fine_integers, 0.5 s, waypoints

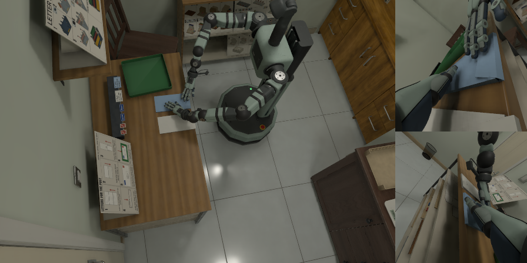R 544 57 810, 6 8 -100, 50 86 10, 25, tips 47 87 62, 22 120 81, 4 130 84, -16 126 76. L 656 185 795, 17 -18 -97, -61 75 -25, 25, tips 47 -87 62, 22 -120 82, 4 -129 86, -15 -122 82. Base. Camera 818 1017 2589, -14 -35 -93, -98 20 7
54382,5734,81029,8158,29953,1424,2526,4659,8742,6243,2243,12037,8111,425,13018,8390,-1596,12556,7573,65617,18532,79478,-10150,28501,-3498,2468,4674,-8718,6228,2247,-12029,8172,352,-12863,8577,-1470,-12203,8168,0,0,0

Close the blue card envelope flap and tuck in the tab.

54578,5694,79429,8211,29937,1420,2410,4661,8747,6235,2206,12030,8165,377,12788,8644,-1460,12179,8139,65408,18832,78516,-10420,28734,-2933,1033,4653,-8690,6293,2245,-11997,8110,15,-11287,9890,-1481,-12130,8167,-11,-60,0
